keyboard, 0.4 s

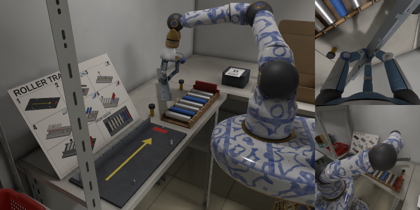R 34 446 1129, -16 99 0, -99 -16 -7, 0, tips 0 -8 146, 6 5 146, -5 5 146. Base. Camera 562, -1 46 89, 100 2 0

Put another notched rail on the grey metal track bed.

> d31 s19 q22 z20
